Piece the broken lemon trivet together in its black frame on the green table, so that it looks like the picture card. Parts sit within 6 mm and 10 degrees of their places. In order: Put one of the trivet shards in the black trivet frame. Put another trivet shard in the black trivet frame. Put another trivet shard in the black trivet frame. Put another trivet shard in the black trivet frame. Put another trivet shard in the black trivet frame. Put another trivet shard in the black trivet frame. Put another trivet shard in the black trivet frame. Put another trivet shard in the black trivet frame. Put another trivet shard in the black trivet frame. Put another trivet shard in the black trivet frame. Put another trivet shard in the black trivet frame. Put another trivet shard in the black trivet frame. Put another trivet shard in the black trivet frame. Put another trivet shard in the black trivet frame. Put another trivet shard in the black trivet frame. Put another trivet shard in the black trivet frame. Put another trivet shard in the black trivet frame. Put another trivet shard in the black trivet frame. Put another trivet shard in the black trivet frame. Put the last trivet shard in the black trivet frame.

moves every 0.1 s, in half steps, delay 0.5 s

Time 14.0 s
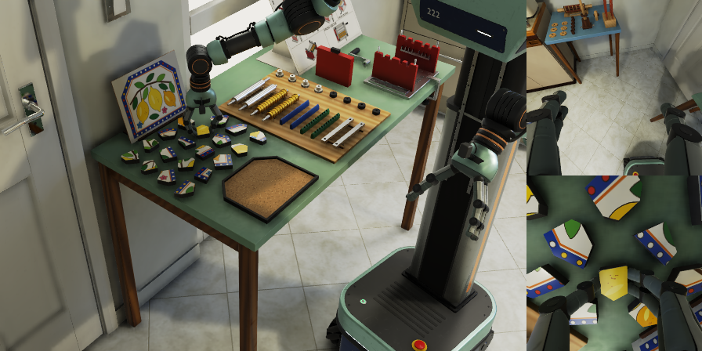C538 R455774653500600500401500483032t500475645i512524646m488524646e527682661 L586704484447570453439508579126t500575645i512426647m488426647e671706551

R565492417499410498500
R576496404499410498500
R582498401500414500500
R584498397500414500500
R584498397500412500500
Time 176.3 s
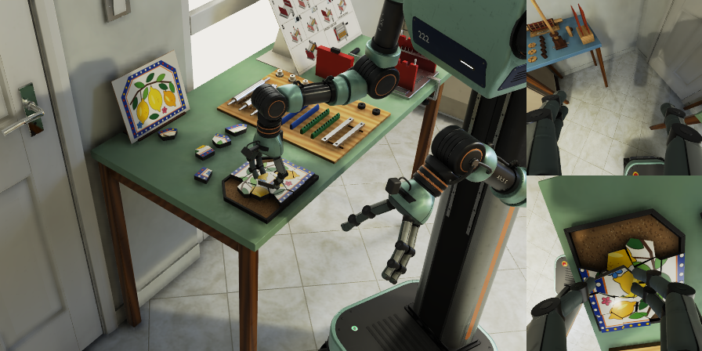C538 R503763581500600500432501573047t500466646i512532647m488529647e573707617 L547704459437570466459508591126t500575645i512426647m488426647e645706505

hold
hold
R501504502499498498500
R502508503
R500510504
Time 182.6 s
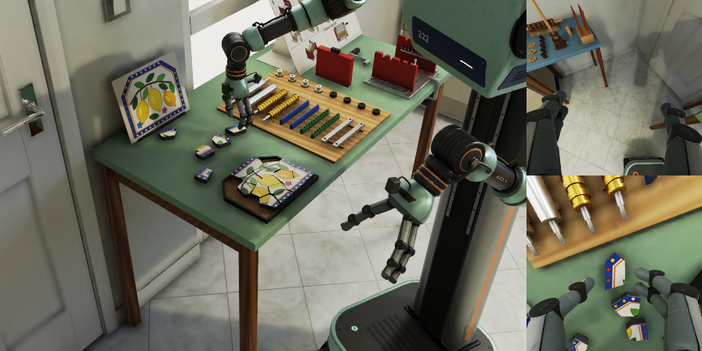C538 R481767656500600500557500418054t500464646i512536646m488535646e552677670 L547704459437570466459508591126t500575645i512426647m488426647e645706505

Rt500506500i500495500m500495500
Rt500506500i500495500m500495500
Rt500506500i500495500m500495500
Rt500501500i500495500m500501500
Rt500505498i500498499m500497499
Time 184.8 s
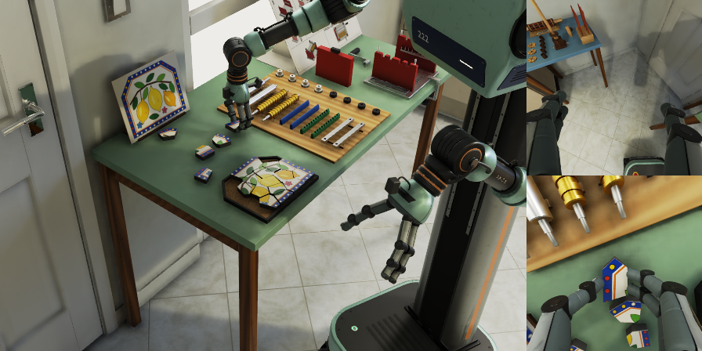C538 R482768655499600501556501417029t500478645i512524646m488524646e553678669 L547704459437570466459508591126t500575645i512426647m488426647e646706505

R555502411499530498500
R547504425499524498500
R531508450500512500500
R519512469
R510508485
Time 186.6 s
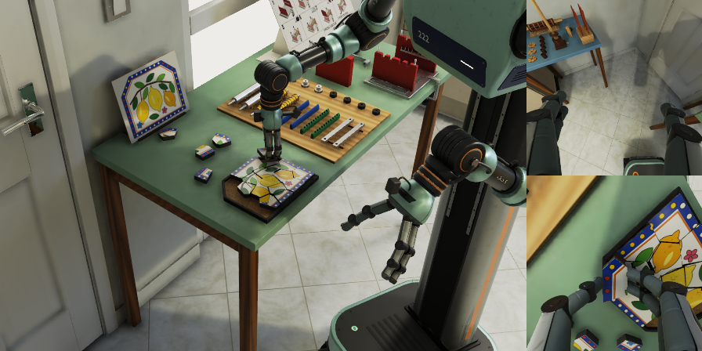C538 R505765617500600500520500402029t500478645i512524646m488524646e571692659 L547704459437570466459508591126t500575645i512426647m488426647e645706505

R503508501
R502506499
R502504499
R502502496
R505502493
hold
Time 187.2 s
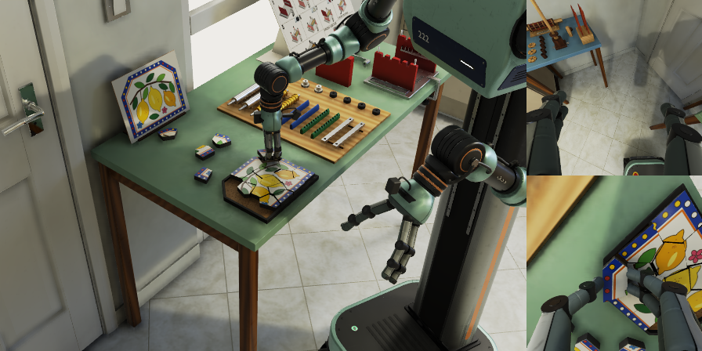C538 R505767617500600500519500402029t500478645i512524646m488524646e571693659 L547704459437570466459508591126t500575645i512426647m488426647e645706505

R502500499498500501500
R502502503488500500500
R501504506477500497500
R502504508473500497500
R502504508476500498500
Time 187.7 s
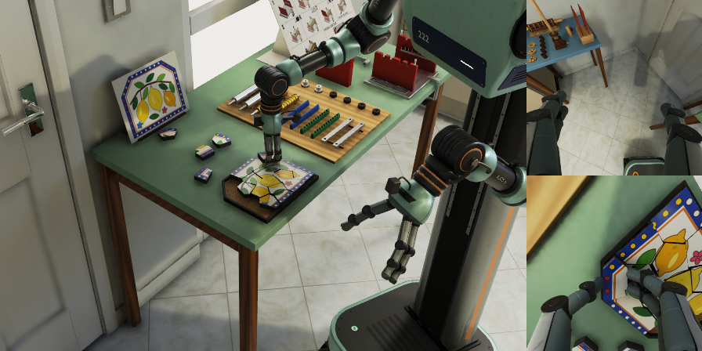C538 R505769616500600500519500402029t500478645i512524646m488524646e572694657 L547704459437570466459508591126t500575645i512426647m488426647e645706505

R501502506486500499500
hold
hold
hold
hold
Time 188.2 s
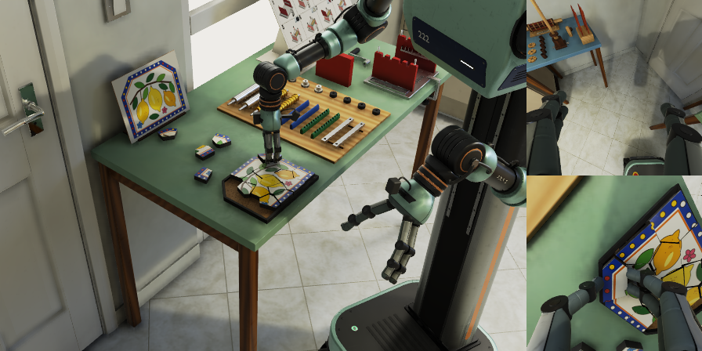C538 R505770617502599484519484403029t500478645i512524646m488524646e570689663 L547704459437570466459508591126t500575645i512426647m488426647e645706505

Rt500507498i500493498m500493498
Rt500502499i500498499m500497499
Rt500499500i500501500m500501500
Rt500498500i500502500m500502500
Rt500497500i500503500m500503500
Rt500497500i500503500m500503500
Rt500497500m500502500
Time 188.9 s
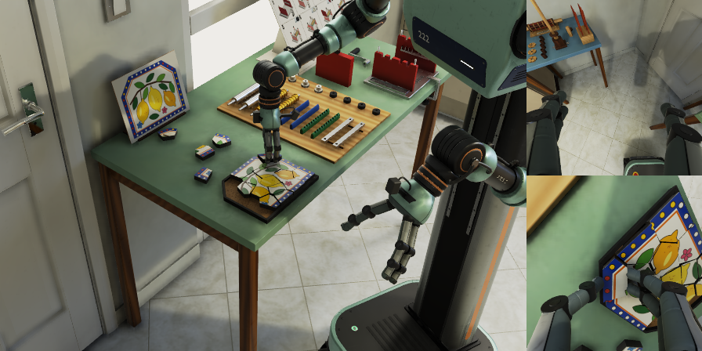C538 R505770617502598480519480404029t500478645i512524647m488524647e569687666 L547704459437570466459508591126t500575645i512426647m488426647e645706505

Rt500497500i500501500
hold
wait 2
R503486498510500501500t500495500i500504500m500504500
R500472500522502502500t500487500i500512500m500512500
R479466512527512503500t500481500i500518500m500518500
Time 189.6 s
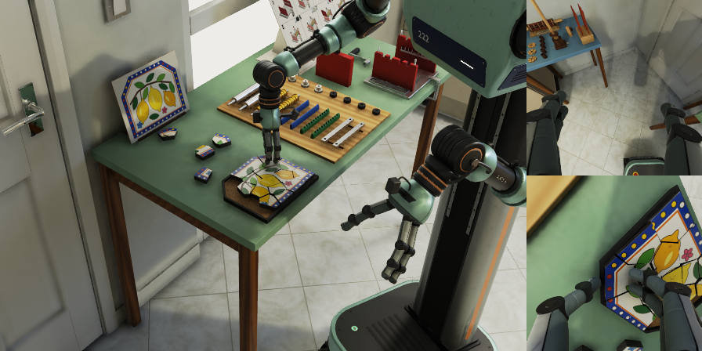C538 R505770617502598480519480404039t500472645i512528647m488528647e569687666 L547704459437570466459508591126t500575645i512426647m488426647e645706505

R458468526526526501500t500485500
R446478535516554500500
R440488541506582499500
R434494549502594499500
R425494554500596500500
R429494549501594502500
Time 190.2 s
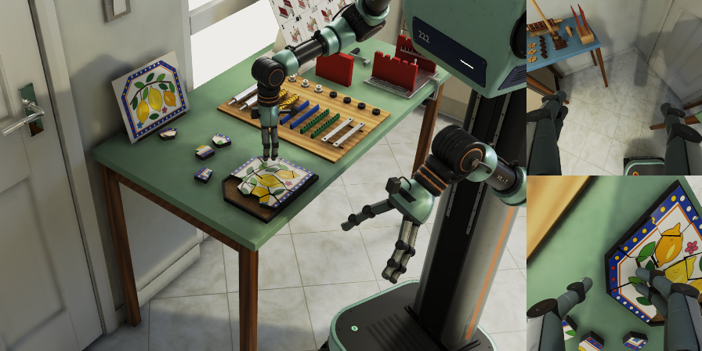C538 R502765619500600495513495401066t500457646i512541647m488541647e568688664 L547704459437570466459508591126t500575645i512426647m488426647e645706505

R437496543501592502500
R451498535500574500500
R458500531501556502500
R465504524501530502500
R476506518
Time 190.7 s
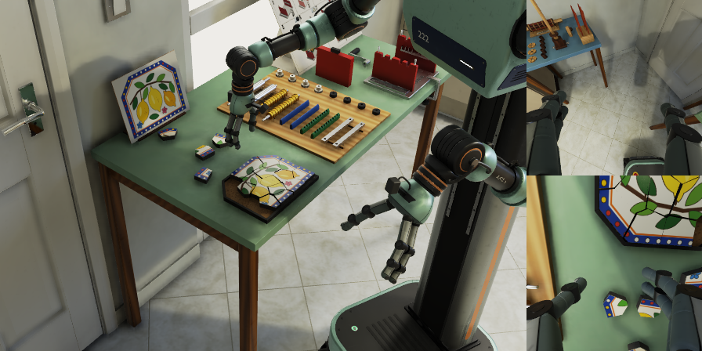C538 R484763632500600500440500420077t500452645i512546647m488546647e556686662 L547704459437570466459508591126t500575645i512426647m488426647e645706505

R489504509
hold
hold
R503496501
hold
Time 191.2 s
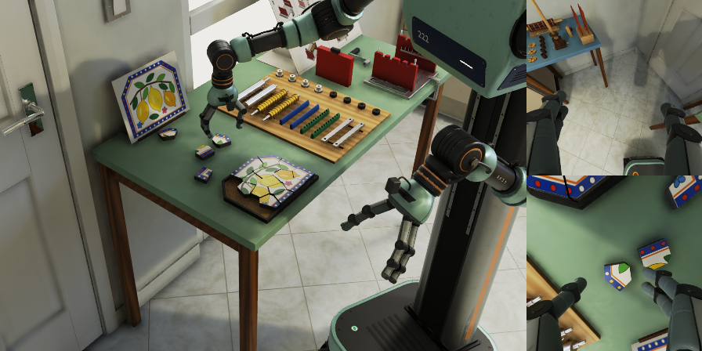C538 R472763640500600500408500460077t500452645i512546647m488546647e547685658 L547704459437570466459508591126t500575645i512426647m488426647e646706505

hold
R502498499
hold
R502500499t500505500i500496500m500496500
R502510499t500506500i500495500m500495500
R502522499t500505500i500495500
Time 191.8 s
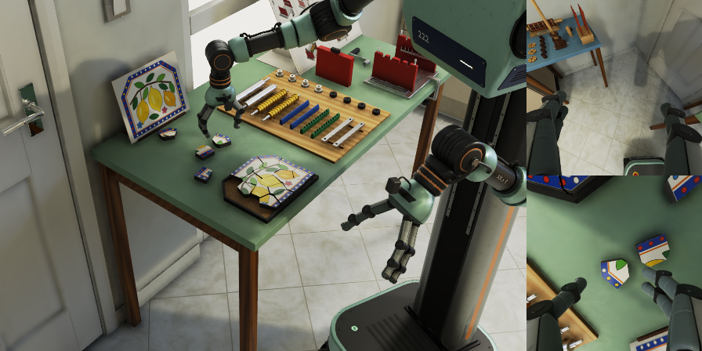C538 R470764641500600500408500460077t500452645i512546647m488546647e545685657 L547704459437570466459508591126t500575645i512426647m488426647e646706505

R502530499t500505500i500495500m500495500
R502530499t500505500i500495500m500495500
R502524499i500495500m500495500
R502518499t500505500i500495500m500495500
Rt500505500i500495500m500495500
Rt500505500i500495500m500495500
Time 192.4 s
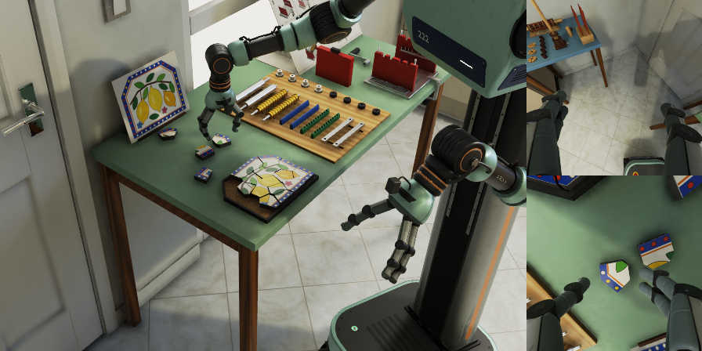C538 R470768641500600500408500460067t500457645i512542647m488542647e545686655 L547704459437570466459508591126t500575645i512426647m488426647e646706505

R504498500t500505500i500495500m500495500
Rt500505500i500495500m500495500
Rt500505500i500495500m500495500
Rt500501500i500495500m500500499
Ri500495500
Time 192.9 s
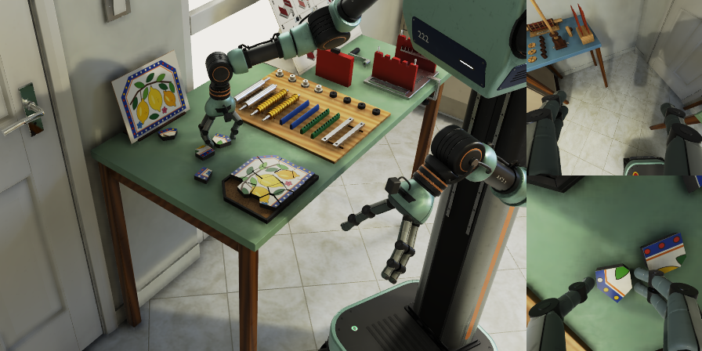C538 R469773641500600500408500460053t500465645i512535647m488535647e544688651 L547704459437570466459508591126t500575645i512426647m488426647e646706505

Rt500504499i500498499m500497499
Rt500509498i500496499m500493499
Rt500513497i500493498m500490499
Ri500492498
hold
R502494499
R502478499
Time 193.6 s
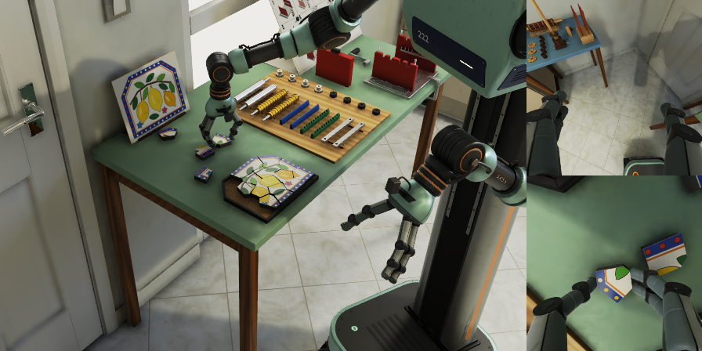C538 R470773641500600500408500460044t500469645i512529647m488532646e544688651 L547704459437570466459508591126t500575645i512426647m488426647e646706505

R503462494500498500500
R507454471501490502500
R512456447500476500500
R514468444500446500500
R512484447500418500500
R512492440500406500500
R513494433500406500500
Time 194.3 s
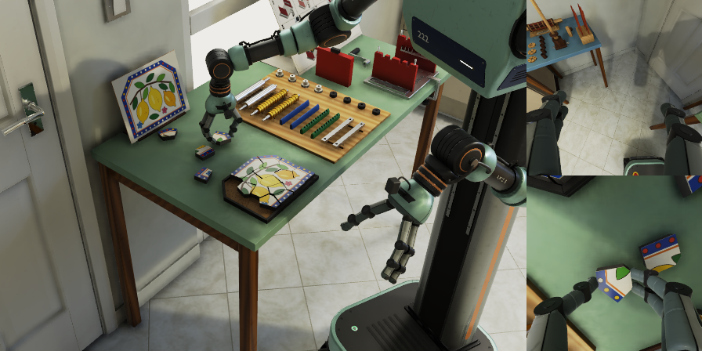C538 R470769641500600500408500460043t500470645i512529646m488531647e545687653 L547704459437570466459508591126t500575645i512426647m488426647e646706505

R516496427500404500500
R516496419500402500500
R516498419500402500500
R516498427500404500500
R514498439500404500500
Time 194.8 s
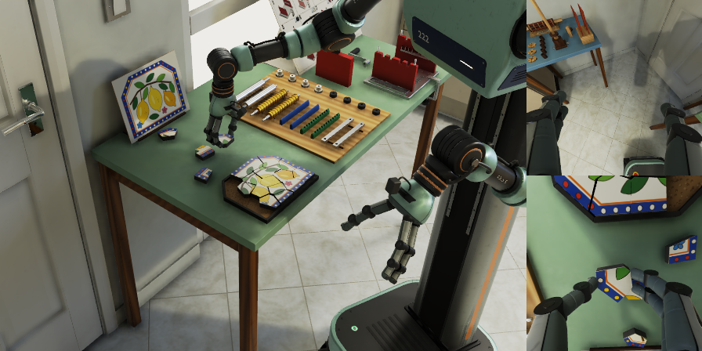C538 R472763626499600500444500417043t500470645i512529646m488531647e547690650 L547704459437570466459508591126t500575645i512426647m488426647e646706505

R510498448500408500500
R509502451500426500500
R511506450500446500500
R510508457501472502500
R507510468
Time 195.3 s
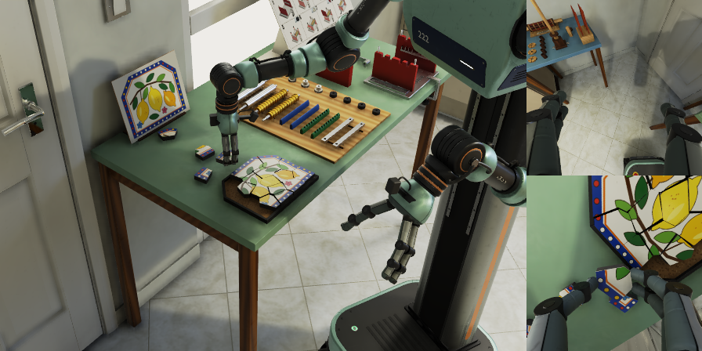C538 R476763606500600500530500404043t500470645i512529646m488531647e550698637 L547704459437570466459508591126t500575645i512426647m488426647e646706505

R505508485
hold
hold
R503498501
hold
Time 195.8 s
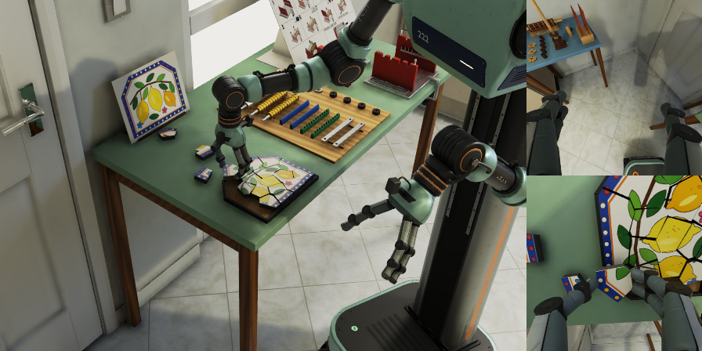C538 R479764593500600500578500438043t500470645i512529646m488531647e551701625 L547704459437570466459508591126t500575645i512426647m488426647e646706505

hold
R503500501
R501504502499498498500
R501508502
R500508500500500500500
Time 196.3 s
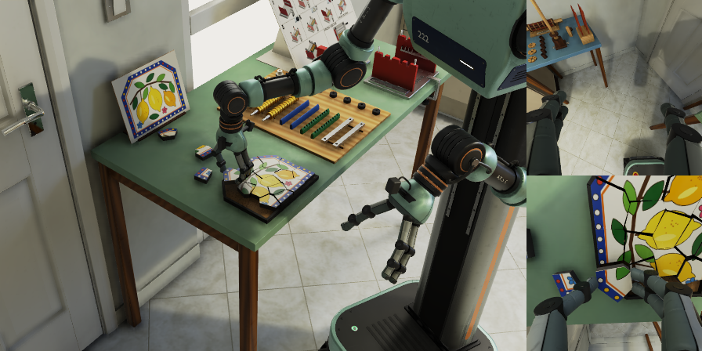C538 R479766591500600500578500438043t500470645i512529646m488531647e552701623 L547704459437570466459508591126t500575645i512426647m488426647e646706505

R502506499
R503504501
R505502502
R508500502
hold
R503500501
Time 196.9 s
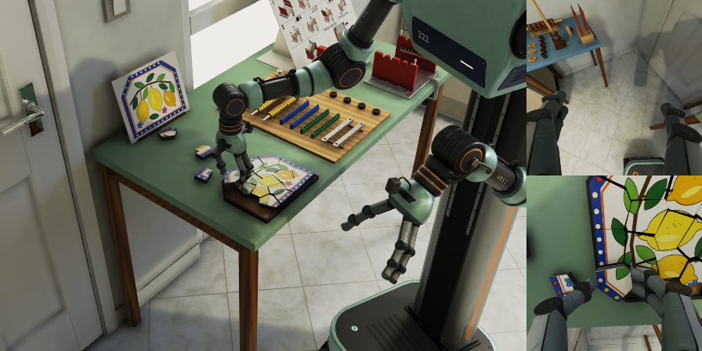C538 R479768591500600500579500438043t500470645i512529646m488531647e551701622 L547704459437570466459508591126t500575645i512426647m488426647e646706505

R501502502495500491500
R499502503493500483500
R497502502491500480500
R497502502492500482500m500490498
hold
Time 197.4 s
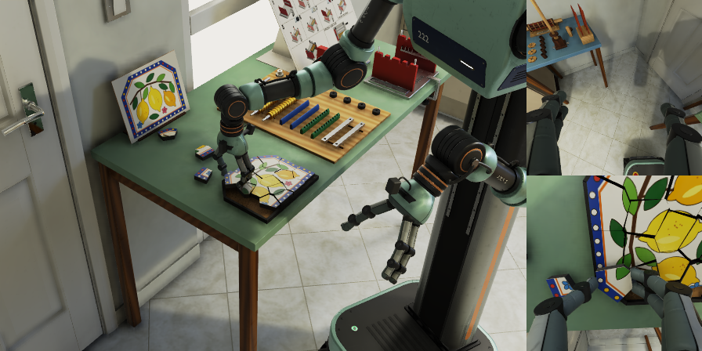C538 R480769591500600500579500438043t500470645i512529646m488531647e552702623 L547704459437570466459508591126t500575645i512426647m488426647e646706505

R501498502
R503498501500500500500
hold
hold
hold
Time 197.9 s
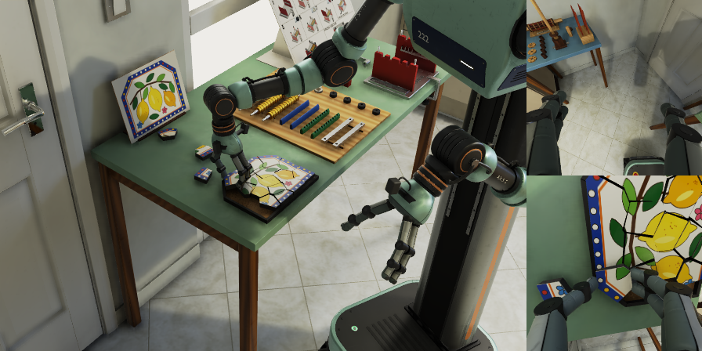C538 R479770591514599494578486439043t500470645i512529646m488531647e545699622 L547704459437570466459508591126t500575645i512426647m488426647e646706505

Rt500506499i500496499m500495499
Rt500499500i500499500m500499500
Rt500498500i500502500m500502500
Rt500498500i500503500m500503500
Rt500497500i500504500m500504500
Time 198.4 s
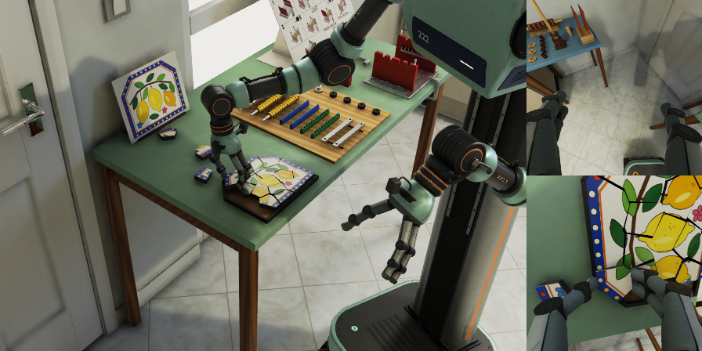C538 R479770591515599494577484439043t500470645i512529646m488531647e544698622 L547704459437570466459508591126t500575645i512426647m488426647e646706505

Ri500504500
Rm500501500
hold
hold
hold
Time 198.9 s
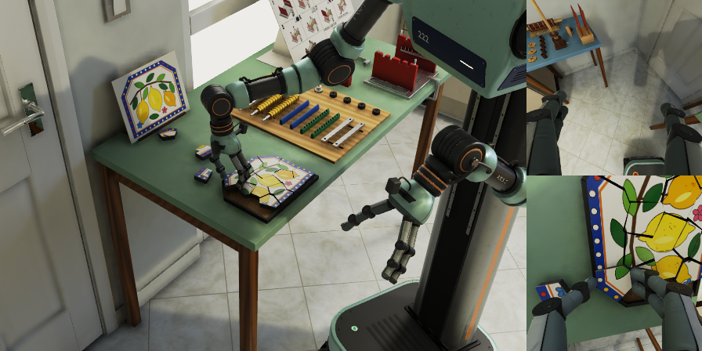C538 R479770591515599494577485439046t500467646i512530646m488532647e544698622 L547704459437570466459508591126t500575645i512426647m488426647e646706505

R503484501503500510500t500491500i500509500m500508500
R501470502508502518500t500490500i500510500m500509500
R490468506511518519500i500509500
R476474511509540516500
R469480515506564510500
R468488516502582503500
R464494518500588500500
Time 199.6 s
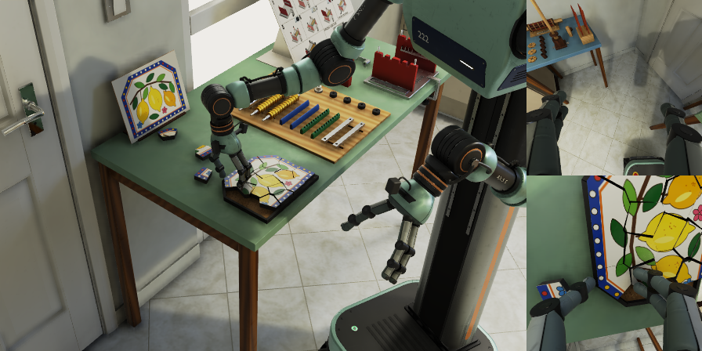C538 R479769591512599495578487439055t500463646i512535646m488536647e546699623 L547704459437570466459508591126t500575645i512426647m488426647e646706505

R463496521500592500500
R467496519500592500500
R472496516500590500500
R477496513500582500500
R478498510501570502500
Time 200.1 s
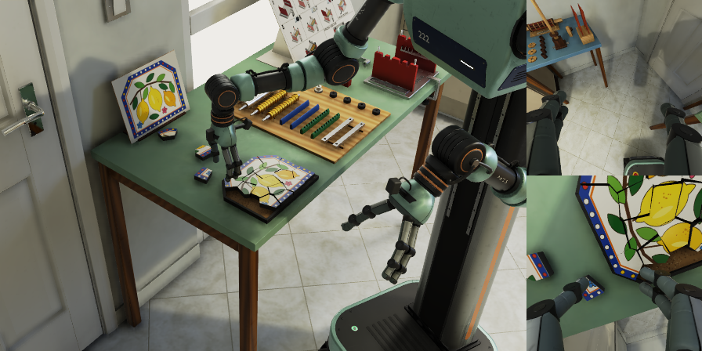C538 R474763594500600500552500415071t500455646i512544646m488543647e546699624 L547704459437570466459508591126t500575645i512426647m488426647e646706505

R479504512501540502500
R479508512
R488506507
R497500502
hold
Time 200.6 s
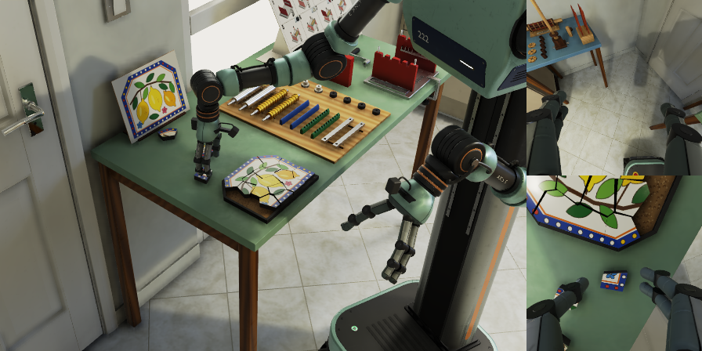C538 R464763599500600500464500407071t500455646i512544646m488543647e539695624 L547704459437570466459508591126t500575645i512426647m488426647e646706505

R504496500500500500500
hold
R503498501
hold
hold
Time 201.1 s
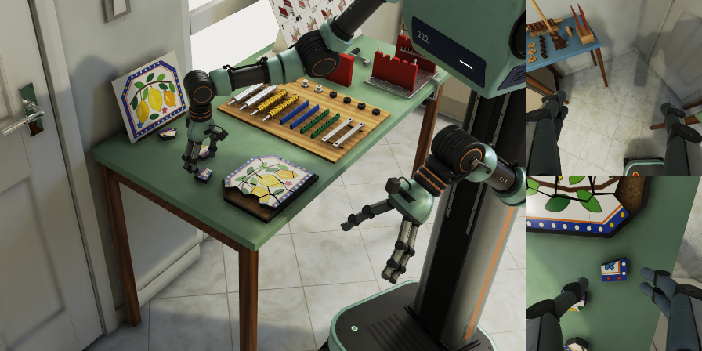C538 R459764601500600500448500414071t500455646i512544646m488543647e535693623 L547704459437570466459508591126t500575645i512426647m488426647e646706505

R502512499t500504500i500496500m500496500
R502526499t500505500i500495500m500495500
R502532499i500495500m500495500
R500530500t500505500i500495500m500495500
R502524499t500505500i500495500m500495500
R503516501t500505500i500495500m500495500
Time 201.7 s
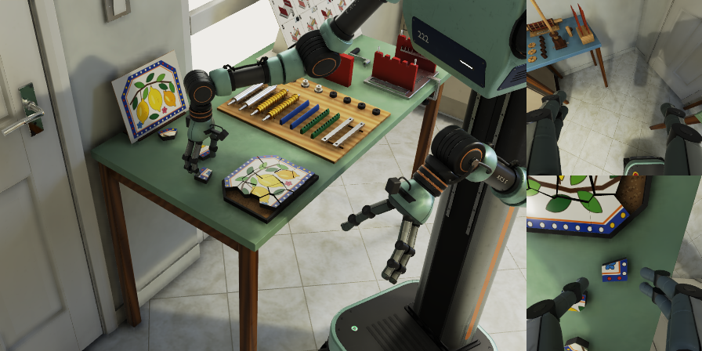C538 R459764601500600500448500414071t500455646i512544646m488543647e535693623 L547704459437570466459508591126t500575645i512426647m488426647e646706505

R503508501t500505500i500495500m500495500
Rt500505500i500495500m500495500
Rt500505500i500495500m500495500
Rt500505500i500495500m500495500
Rt500505500i500495500m500495500
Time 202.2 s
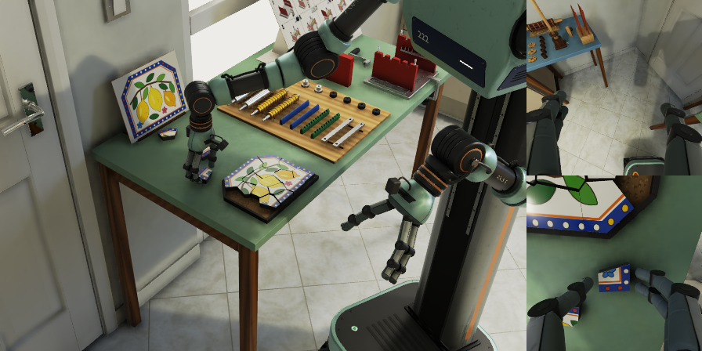C538 R459772601500600500448500414058t500462646i512537646m488537647e534692620 L547704459437570466459508591126t500575645i512426647m488426647e646706505

Rt500506500i500495500m500495500
Rt500502500i500499500m500499500
Rt500505498i500497499m500496499
Rt500510497i500494498m500493498
Rt500512497i500491498m500491498
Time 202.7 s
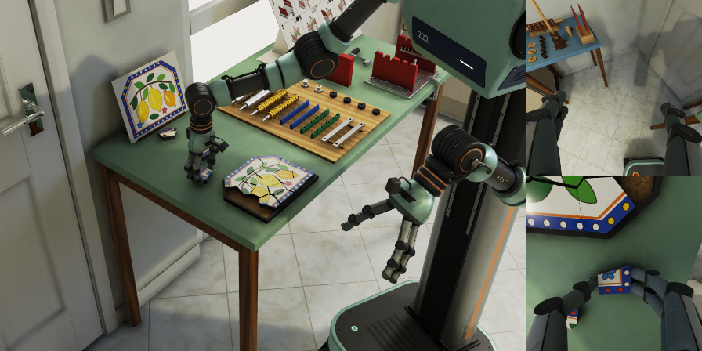C538 R459773601500600500448500414043t500469646i512530647m488530647e533692619 L547704459437570466459508591126t500575645i512426647m488426647e646706505

R502494499t500511497
R503478498t500512497m500491498
R509458495498498501500t500511497
R527452478498488501500
R548456459500472500500
R564470443500442500500
R572484432500414500500
R584494420502404499500
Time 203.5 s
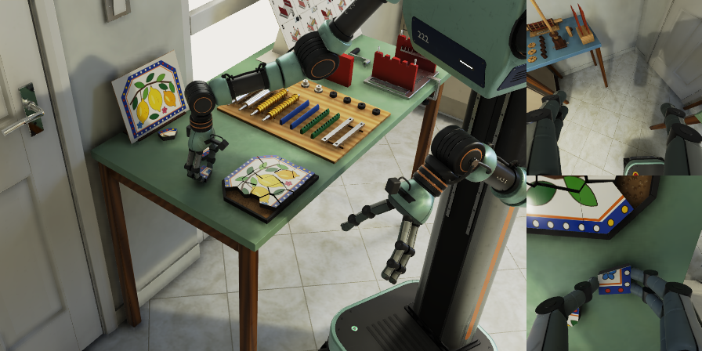C538 R459771600500600500449500414040t500472645i512529646m488528647e534693620 L547704459437570466459508591126t500575645i512426647m488426647e646706505

R593496413502400499500
R592498415500398500500
R583500423500404500500
R569502435500420500500
R555504448500438500500
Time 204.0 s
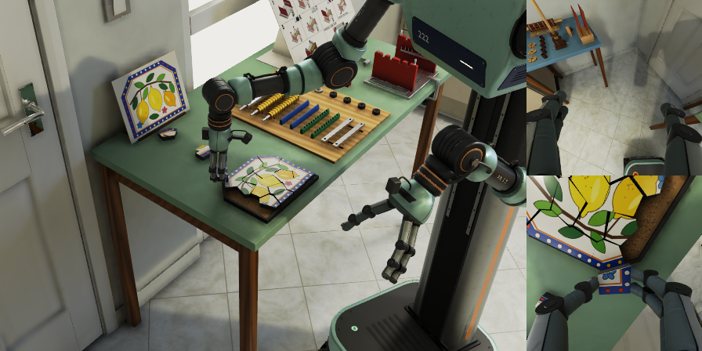C538 R474763587499600500496500400040t500472645i512529646m488528647e546699620 L547704459437570466459508591126t500575645i512426647m488426647e646706505

R541510463500464500500
R528514477
R515510489
R505502497
hold
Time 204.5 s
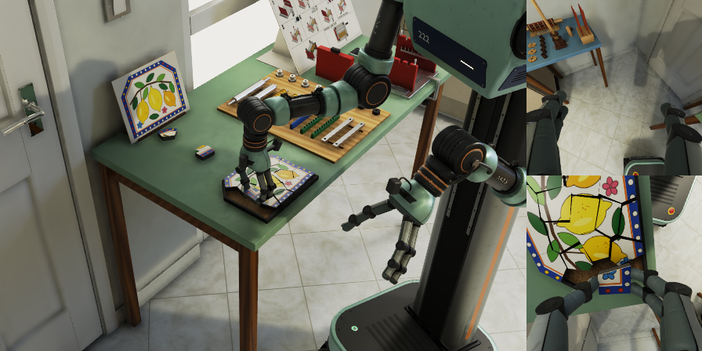C538 R496763566500600500572500430040t500472645i512529646m488528647e565705605 L547704459437570466459508591126t500575645i512426647m488426647e646706505

hold
hold
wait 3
R499500503
hold
R501498502
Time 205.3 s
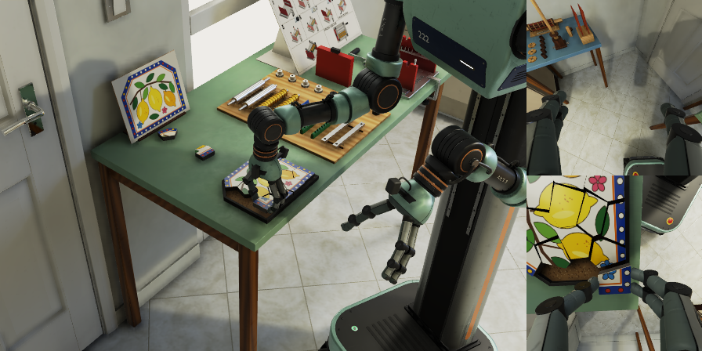C538 R501766562500600500578500438040t500472645i512529646m488528647e571705600 L547704459437570466459508591126t500575645i512426647m488426647e646706505

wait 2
R503502501
R503504501
R501508502
R501510502
R501508502
R501508502
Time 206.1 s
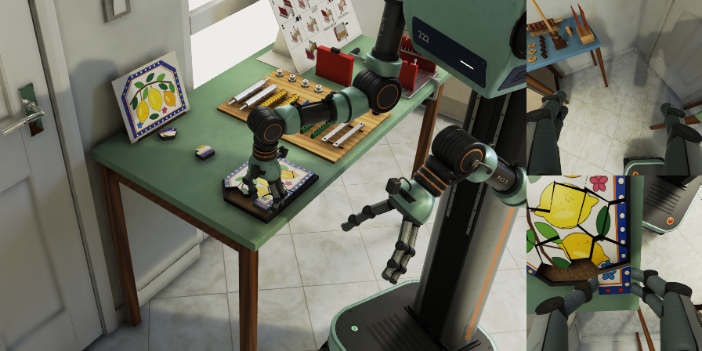C538 R501766562500600500578500438040t500472645i512529646m488528647e571705600 L547704459437570466459508591126t500575645i512426647m488426647e646706505

R501506506
R503502510
hold
R502500503
R501504502
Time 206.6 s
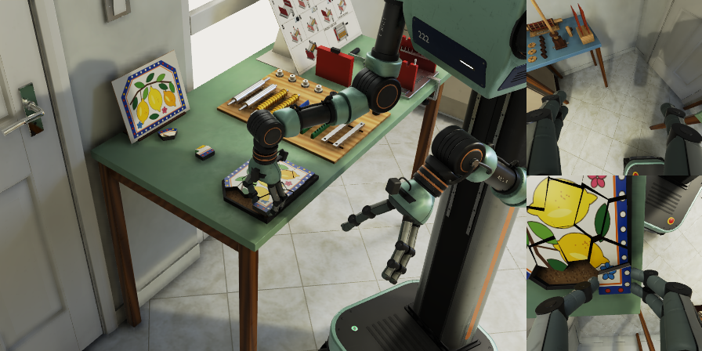C538 R501769562500600500578500438040t500472645i512529646m488528647e571705600 L547704459437570466459508591126t500575645i512426647m488426647e646706505

R501506502499500498500
R501506502497500490500
R498504501494500485500
hold
R500500500498500497500
